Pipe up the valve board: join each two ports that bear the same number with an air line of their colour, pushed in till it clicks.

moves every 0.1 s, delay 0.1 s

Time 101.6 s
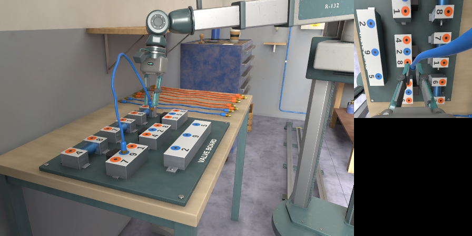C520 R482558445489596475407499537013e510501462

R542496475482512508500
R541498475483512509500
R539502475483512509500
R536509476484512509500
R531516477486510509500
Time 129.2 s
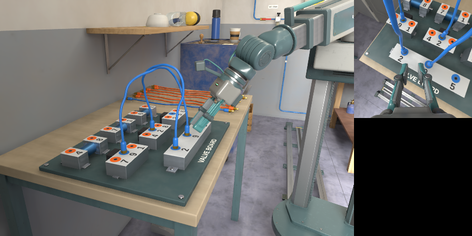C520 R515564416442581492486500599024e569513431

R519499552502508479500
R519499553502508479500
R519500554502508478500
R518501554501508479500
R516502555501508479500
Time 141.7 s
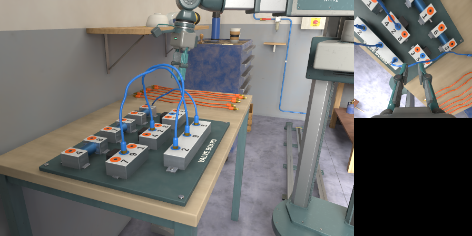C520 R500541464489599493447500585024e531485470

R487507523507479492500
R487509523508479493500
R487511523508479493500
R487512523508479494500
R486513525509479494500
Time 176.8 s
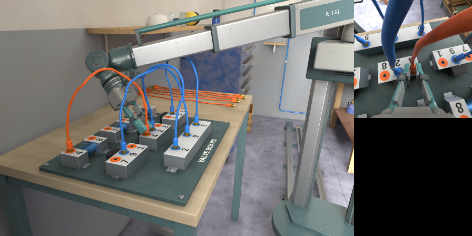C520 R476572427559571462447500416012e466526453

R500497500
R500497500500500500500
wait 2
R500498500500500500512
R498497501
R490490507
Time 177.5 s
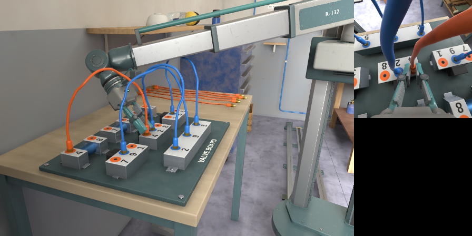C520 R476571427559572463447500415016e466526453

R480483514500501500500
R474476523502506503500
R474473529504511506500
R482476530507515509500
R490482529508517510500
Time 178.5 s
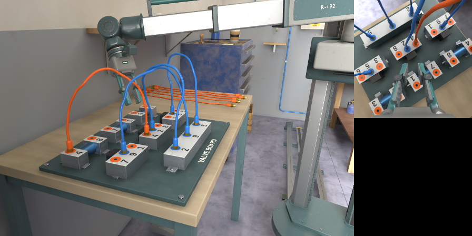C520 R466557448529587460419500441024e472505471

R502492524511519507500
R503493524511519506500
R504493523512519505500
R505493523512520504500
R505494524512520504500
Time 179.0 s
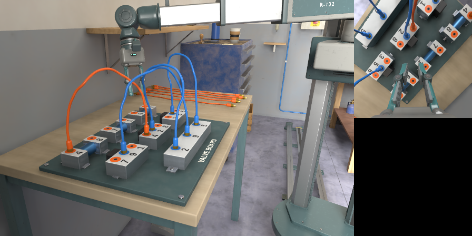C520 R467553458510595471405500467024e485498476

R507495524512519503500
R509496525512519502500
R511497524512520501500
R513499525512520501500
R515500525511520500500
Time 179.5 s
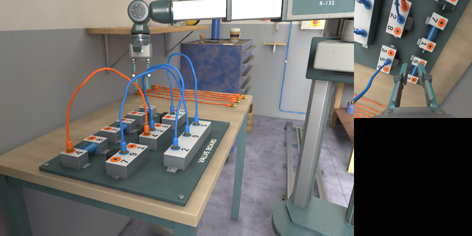C520 R471551469500599487400500498024e495493478

R517501525511520499500
R519502525510521498500
R520503525510521498500
R521504526510521497500
R522505526509521497500
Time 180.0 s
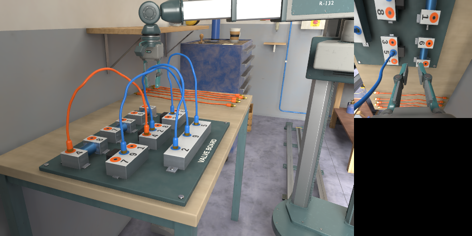C520 R479552481501600503405500530024e503493479

R523506526509521496500
R525507525508521496500
R526507525508521495500
R527508525507521495500
R528508526507521494500
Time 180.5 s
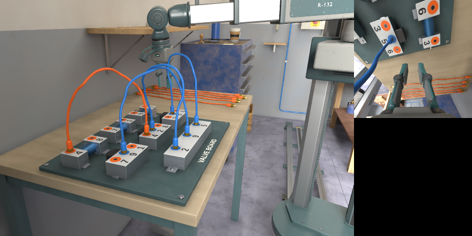C520 R490555492510598514420500560024e509496483

R528509526506521494500
R529510525506521493500
R530511525505522493500
R531511525505522493500
R532511525504522493500
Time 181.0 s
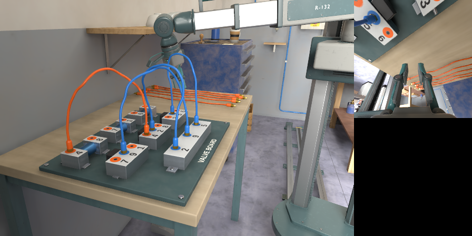C520 R505560505527595517447500585024e515503494

R532511525504521493500
R532512525503521493500
R532512525503521493500
R533512525502522493500
R533512525502522493500
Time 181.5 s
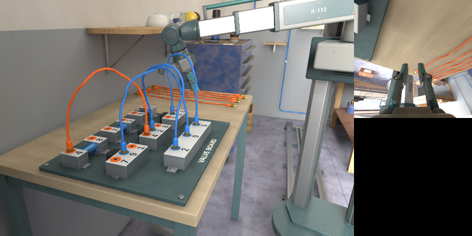C520 R520565516542590509478500598024e521509507

R532511524501522492500
R532511524500522492500
R532512524500522492500
R532512525500521493500
R531511524499521493500
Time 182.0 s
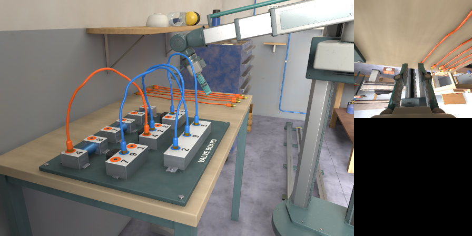C520 R533570526552585495509500600024e527515520

R530511523499520493500
R528510521498519493500
R523508517499515494500
R517506513499512496500
R509504508
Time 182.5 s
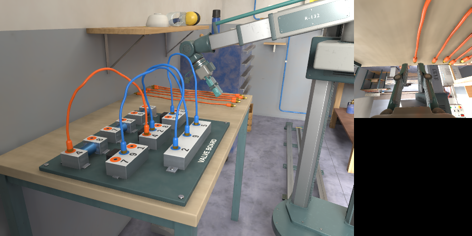C520 R547574535556579476539500592024e537523539

R504502504500503499500
hold
hold
R510507495498500498500
R519515491497500495500
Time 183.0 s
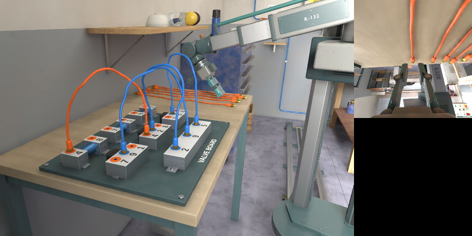C520 R548575536556579475541500591024e538523541

R522520490497501494500
R519520492498501494500
R513517494498501495500
R509514496498500497500
R505509498499500498500
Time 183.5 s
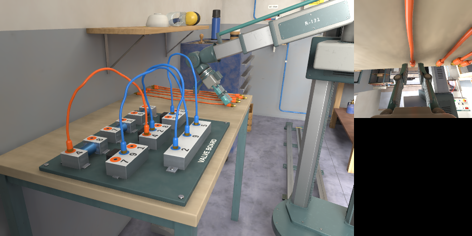C520 R556583532562573471542500591024e542532539

hold
hold
hold
R499500500500500500476
hold
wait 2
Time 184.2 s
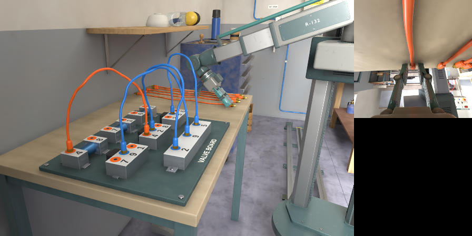C520 R556585532563572471542500591024e542535539

hold
hold
hold
hold
hold
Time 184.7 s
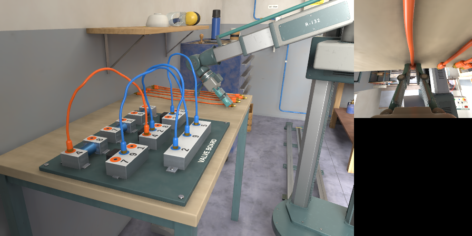C520 R556585532563572471542500591012e542535539

hold
R499487498502499505500
R497474495504498509500
R493463490506497515500
R488460487507496518500
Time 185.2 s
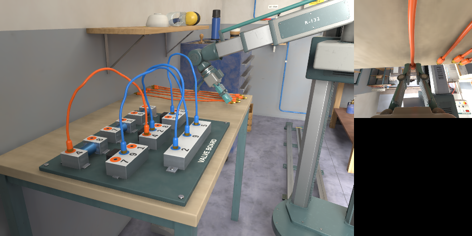C520 R556579531558577474541500591012e543530537

R483460485508495520500
R480462484508494520500
R478464483507494521500
R477465483507494521500
R475468482506493521500
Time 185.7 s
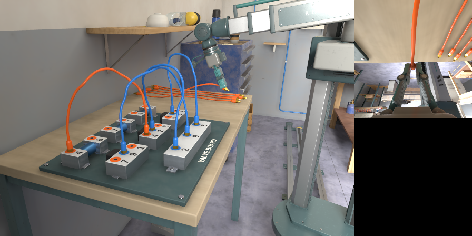C520 R547562524533594488533500594012e551506524

R474471482506493521500
R471476482505492521500
R468480482505492521500
R464484482504491521500
R462488482503490521500
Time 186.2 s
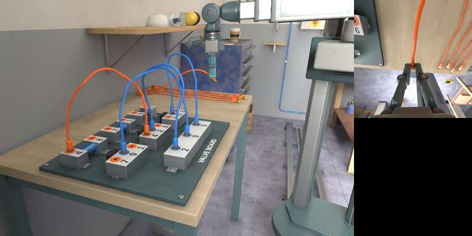C520 R534550516502600500521500598012e557492511

R460492482503490521500
R458495482502490521500
R456499482501489521500
R454502482501488521500
R452506482500488520500
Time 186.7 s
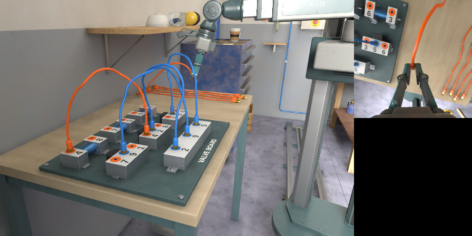C520 R515547508471596501505500600012e557491504

R451508482499488520500
R449511481498488520500
R449513481498487519500
R448514479497486519500
R448515476497485518500
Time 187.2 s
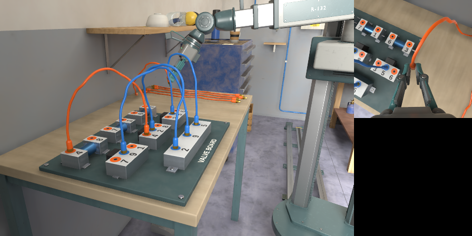C520 R493551500444583492486500599012e550500501

R448514473496485517500
R449514469495484515500
R450513464495482514500
R452512458495480512500
R456511452496479509500
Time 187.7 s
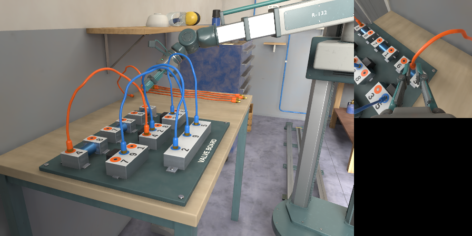C520 R469557486431566471461500592012e535513500

R460509447496478506500
R466507442498478502500
R472504440500477500500
R478503437502477497500
R482502436504478496500
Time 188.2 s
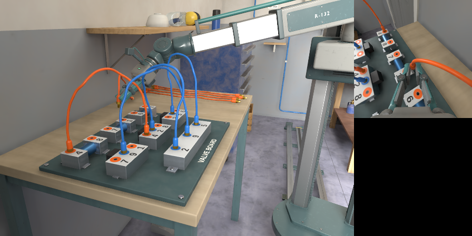C520 R453560462441561447433499574012e513520492

R484503435505479496500
R485504436505480496500
R484506439504482497500
R484508445504485497500
R486510456503490498500
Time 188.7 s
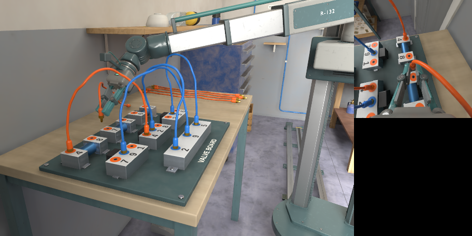C520 R445562433463568437414500550012e492519473

R489510467502494499500
R494507482
R498504492
hold
R500500500
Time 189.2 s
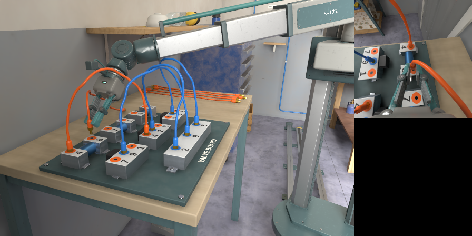C520 R441566422469570436410500544012e484521462

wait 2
R500504500
R499509500
R499510500
R499508501
R500507501
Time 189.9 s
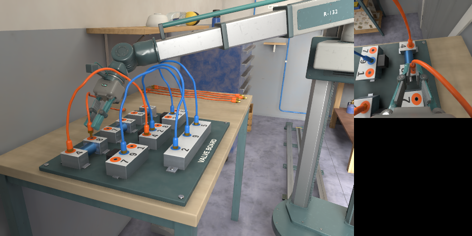C520 R441568422469570436410500544012e483523462

R500507500
R500508500
R500509499501500499500
R499511499502499499500
R499513499503499499500
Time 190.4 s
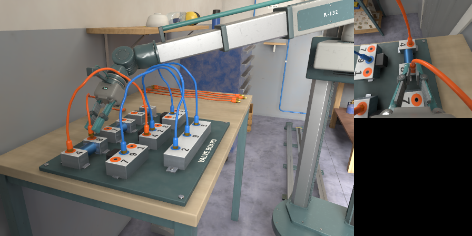C520 R441570422468569435410500544012e483525462

R499514499503499499500
R499517498503500498500
R499519498
R499521498
R499521498
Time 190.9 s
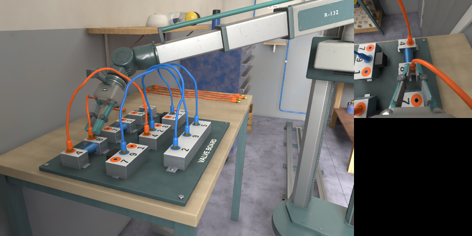C520 R441571422469570436410500544012e483526462

R499517498
R499511499502499499500
R499506499
R499501500501500499500
R500498500500500500500
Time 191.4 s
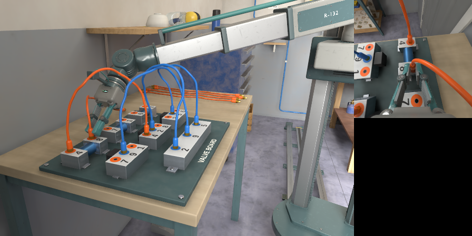C520 R441572422469570435410500543012e483527462

R500497500
hold
hold
R500497500500500500512
R500496501
R504486508
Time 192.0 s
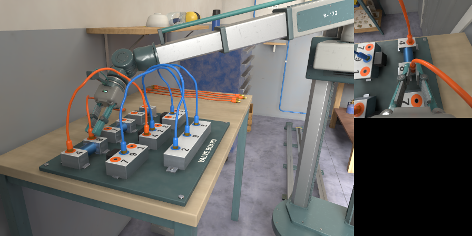C520 R441572422469570436410500543014e483526462

R508477519
R510467531504498498500
R509463540508495496500
R503470544513493494500
R497480544517491493500
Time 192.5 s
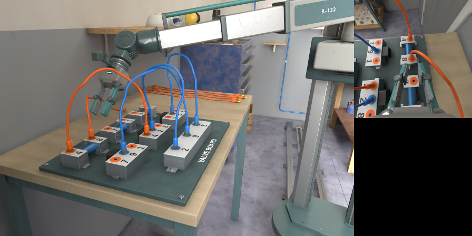C520 R445559434473575439408500540024e485515469

R493489541519490493500
R490494540520490493500
R489497539521490494500
R487499538521489494500
R487500537521489495500
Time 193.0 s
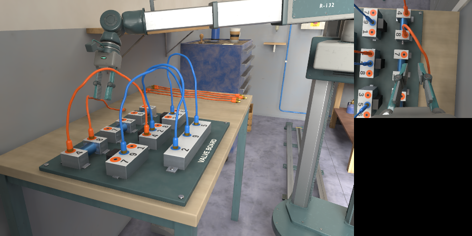C520 R441555452489591461403500526024e474501476

R486501536521489496500
R485503534522490497500
R484506532522490497500
R483508530521490498500
R482509529521489499500
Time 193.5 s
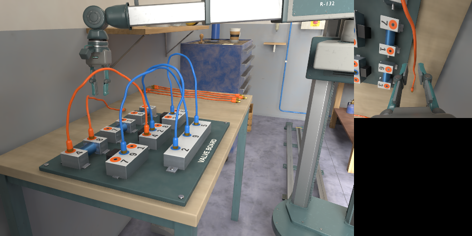C520 R435556468499600492400500510024e461497475

R481511528521489500500
R480512526522489500500
R479514525522490501500
R478515524521490502500
R478516523521489503500
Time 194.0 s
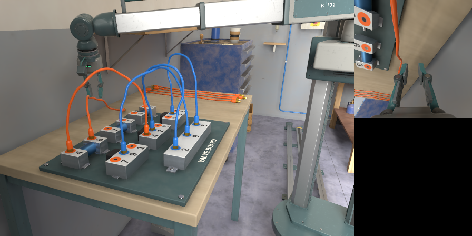C520 R426561481499597525400500493024e452503469

R478516522521489503500
R479515520520490503500
R480514519518491504500
R484512516515492504500
R487509513512494503500
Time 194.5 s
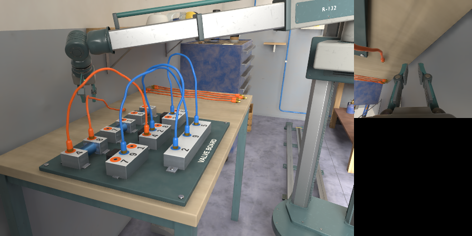C520 R417568490489585551403501478024e448515464

R492505507507496502500
hold
hold
hold
R507498503499505500500
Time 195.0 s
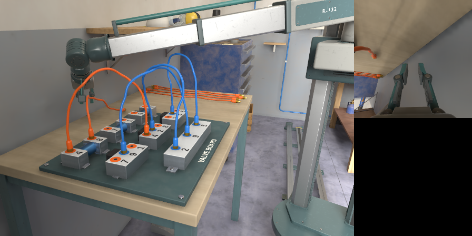C520 R414570493484580558404501473024e448520462

R515496507497509500500
R523494511495514500500
R529495513494517500500
R534499514494520500500
R537504515495521499500
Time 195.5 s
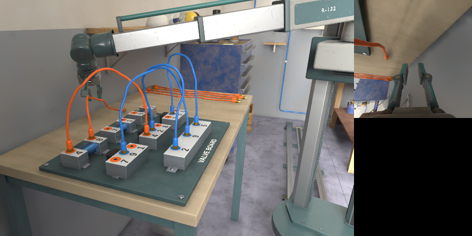C520 R423568497494583555400499491024e450517466

R538510514496520499500
R537515512497518500500
R532516510498515500500
R525515507499512500500
R515509504
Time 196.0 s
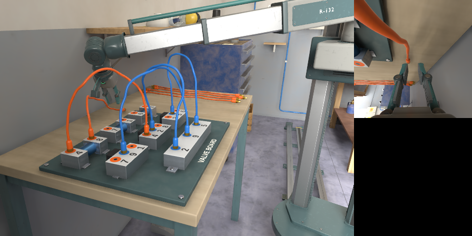C520 R440574502510586550402499520024e459521475

hold
hold
hold
R502508509501500499500
R504515518502500499500
R504520521502500499500
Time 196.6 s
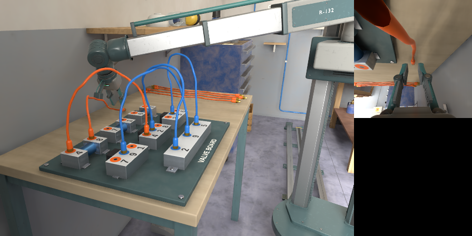C520 R442576503511586550403500523024e460522476

R503520518502499499500
R502517512502499499500
R502514508
R501509504501500500500
R501504502
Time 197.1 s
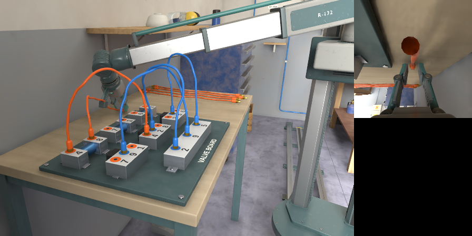C520 R443584510512584552402501522024e461530481

hold
hold
R500500500500500500476
hold
hold
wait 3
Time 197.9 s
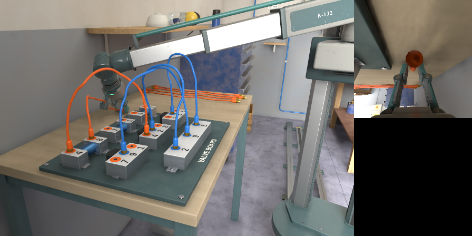C520 R443585511512584553402500522018e461531481

hold
hold
hold
hold
hold
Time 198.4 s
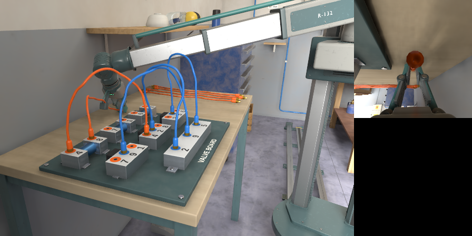C520 R443585511512584553402500522013e461531481

hold
R500489491496499501500
R500479481492498502500
R505469468487495502500
R511467460483492503500
R517470456482489502500
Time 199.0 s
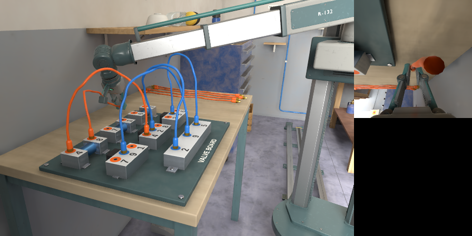C520 R444577503509590544402501518012e465520479

R521474455482488502500
R523478456482487501500
R524481458482487501500
R524483460481487500500
R524485461481487499500
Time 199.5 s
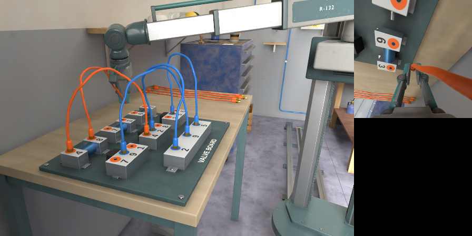C520 R452567485500598521400500501012e477508475

R524486462481488498500
R524487463481488497500
R525489465481489496500
R524490466481489496500
R524491467481489495500
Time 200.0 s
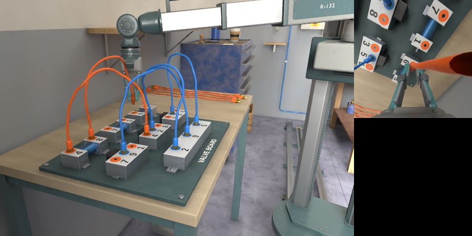C520 R463561468502600491402500482012e487502474

R524492468481489494500
R523494470481490494500
R523496473481490493500
R523500477481491492500
R522504480481491492500
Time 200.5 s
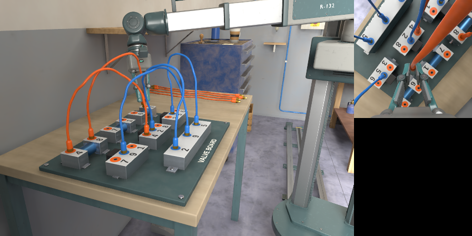C520 R474558454513592464406500466012e491503475

R520508484482492492500
R517512487484493492500
R513518491487495494500
R509520493491497495500
R506515496
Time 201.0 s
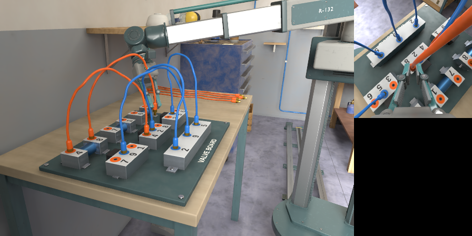C520 R482562446529578444411500455012e491513479

R502507498
R501502500
hold
hold
R500505501
R500509501
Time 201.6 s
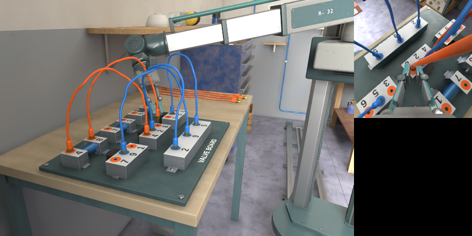C520 R484566445531575441411501454012e491518479

R500511501
R500508500
R500506500
R500506500
R500508500
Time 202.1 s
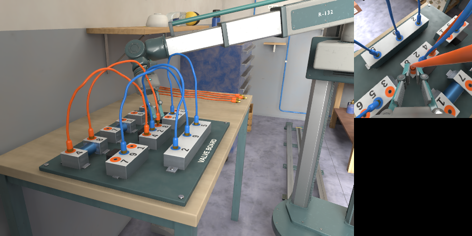C520 R484569445531575441411500454012e490522480

R500509500501499500500
R501511499
R501511499502500501500
R501513499503500501500
R501515499
